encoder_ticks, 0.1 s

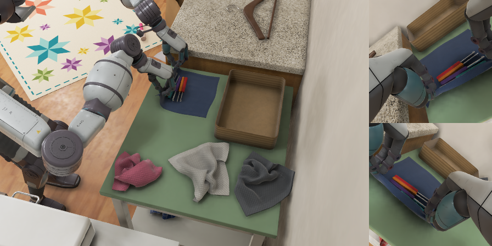R joints 95 19 -78 111 -148 92 -105, 666 143 62, 0 0 -100, 99 15 0, 0, tips 22 55 150, 30 67 153, 6 67 153. L joints 97 71 -79 121 48 -61 56, 677 313 61, -1 0 -100, -100 6 1, 0, tips 22 -53 151, 30 -68 154, 6 -65 152. Torso joints 402. Camera 1004 -855 1079, -16 63 -76, 97 23 -1
3129,2259,1155,3307,369,3094,852,0,22,55,150,30,67,153,6,67,153,3148,2859,1148,3426,2597,1359,2685,0,22,-53,151,30,-68,154,6,-65,152,402

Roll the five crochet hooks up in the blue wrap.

3130,2260,1156,3306,371,3094,851,0,24,67,145,29,56,149,7,63,150,3150,2858,1149,3424,2600,1358,2682,0,24,-68,145,29,-56,149,6,-63,151,402
